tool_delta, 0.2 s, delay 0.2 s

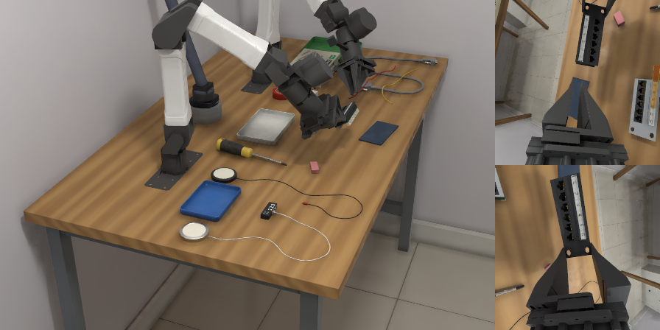R 207 813 1632, 61 78 17, 78 -55 -30, 43. L 269 796 1774, 18 66 -73, -76 57 32, 14. Camera 929, -1 50 87, 100 2 0

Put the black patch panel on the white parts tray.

R512473491512503499490 L449501444501501500547
